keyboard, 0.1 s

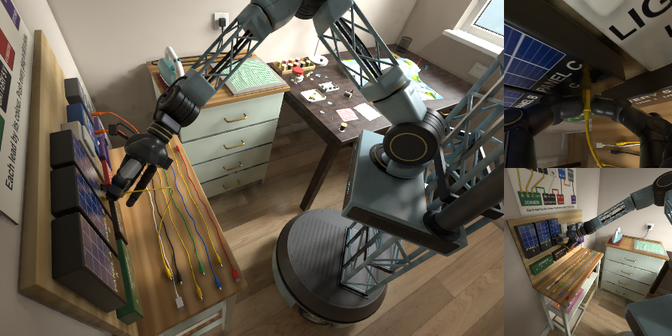R -279 521 334, -46 46 -76, -23 76 60, 5, tips 0 -17 157, 30 117 164, 0 12 159, -30 97 175. Base. Camera 1519, 8 75 66, 99 -10 0

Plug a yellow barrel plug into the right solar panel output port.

> d2 w1 x5
